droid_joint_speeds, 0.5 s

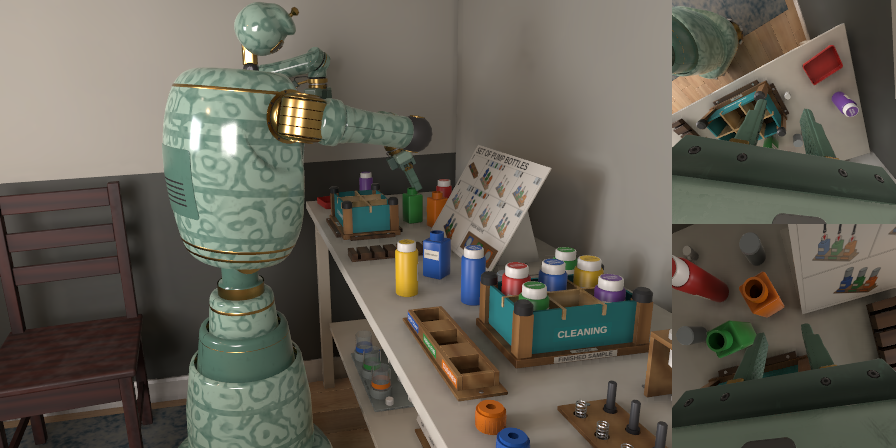R joints 86 11 -86 81 90 -115 -44, 591 -78 949, 38 -21 -90, -49 -87 -1, 44. L joints 112 56 -88 96 145 -128 22, 500 303 1120, 0 0 -100, 91 42 0, 44. Torso joints 327. Base. Camera -632 -1371 1325, 56 79 -27, 81 -59 -4

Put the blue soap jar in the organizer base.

[0.00, 0.01, 0.00, 0.01, 0.00, 0.00, 0.01, 0.60, 0.00, 0.00, 0.00, 0.01, 0.00, 0.00, 0.01, 0.60, 0.000, 0.089, 0.126, -0.272]
